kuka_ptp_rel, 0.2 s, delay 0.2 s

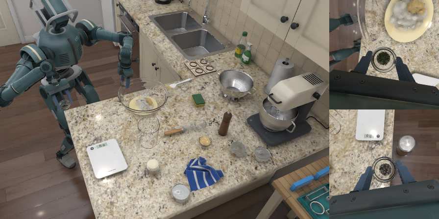R joints 78 66 -47 121 -106 107 58, 448 -326 226, 49 -12 -86, -24 -97 0, 57. L joints 97 11 -76 61 -86 104 119, 543 37 186, -4 -8 -100, 92 -40 0, 57. Torso joints 399. Base. Camera 1439 -887 1240, -39 60 -70, 81 59 5

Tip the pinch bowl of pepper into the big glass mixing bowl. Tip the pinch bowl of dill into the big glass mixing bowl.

R: PTP_REL {A1 0.05, A2 -0.10, A3 -0.03, A4 0.00, A5 -0.03, A6 0.09, A7 0.06}
R: GRIP(47.6)
L: PTP_REL {A1 -0.02, A2 0.07, A3 0.01, A4 0.05, A5 0.01, A6 -0.01, A7 -0.02}
L: GRIP(47.6)
SET_base({forward 14.6, left 34.4, turn_left -1.82})
